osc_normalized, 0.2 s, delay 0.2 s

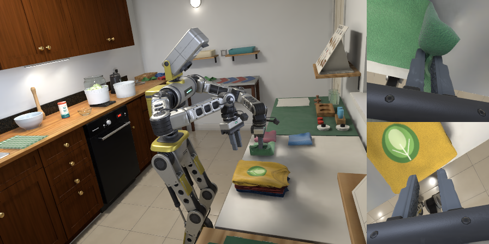R 428 -306 1002, 16 -6 -98, -35 -94 0, 26. L 484 -3 867, 0 5 -100, 0 -100 -5, 10. Base. Camera 683 -1389 1501, -39 87 -31, 92 37 -14

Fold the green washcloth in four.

[0.000, 0.000, 0.000, 0.000, 0.000, 0.000, 0.53, 0.003, 0.072, 0.035, -0.086, 0.009, 0.001, 0.90, 0.000, 0.000, 0.000]
